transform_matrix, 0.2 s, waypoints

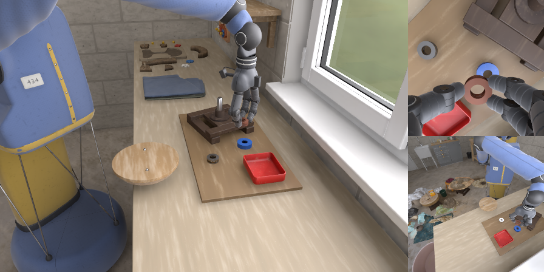R 827 226 891, -1 1 -100, 4 100 1, 30, tips 0 -27 176, 15 26 177, -15 26 177. Base. Camera 1194 -609 1362, -45 73 -51, 85 52 -1
matrix: -0.999 0.036 -0.008 0.827 0.036 0.999 0.005 0.226 0.008 0.005 -1.000 0.891; gripper: 0.030; thumb: 0.000 -0.027 0.176; index: 0.015 0.026 0.177; middle: -0.015 0.026 0.177
base: 0.000 0.000 0.000

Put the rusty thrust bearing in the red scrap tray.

matrix: -0.995 -0.100 0.003 0.870 -0.100 0.995 0.002 0.196 -0.004 0.001 -1.000 0.877; gripper: 0.015; thumb: 0.000 -0.016 0.173; index: 0.015 0.019 0.175; middle: -0.015 0.019 0.175
